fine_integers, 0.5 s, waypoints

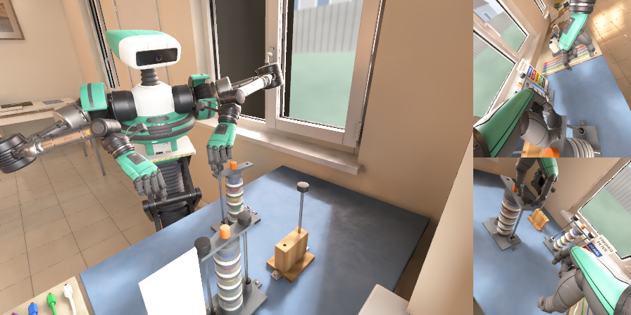R 453 -74 214, 1 0 -100, 76 64 1, 49, tips 15 3 124, 15 90 125, 6 44 75, -10 40 66, -22 39 59. L 449 133 255, 0 -1 -100, -74 68 0, 15, tips 15 -25 124, 16 -65 126, 7 -45 63, -10 -42 56, -22 -42 51. Base. Camera 1095 -56 583, -85 33 -41, 38 92 -5
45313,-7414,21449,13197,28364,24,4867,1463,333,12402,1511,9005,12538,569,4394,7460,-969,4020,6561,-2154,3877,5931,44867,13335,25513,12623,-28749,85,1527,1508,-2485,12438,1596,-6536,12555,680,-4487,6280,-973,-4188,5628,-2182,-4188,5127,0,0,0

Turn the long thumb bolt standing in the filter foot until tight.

45321,-7390,21437,13194,28366,15,4864,1470,343,12405,1515,9025,12537,567,4396,7471,-970,4024,6490,-2138,3886,5934,45071,13746,25297,-2654,-31217,49,0,1717,-4688,11821,1871,-4384,11841,678,-4489,6269,-1058,-4261,5573,-2152,-4189,5115,7,4,2
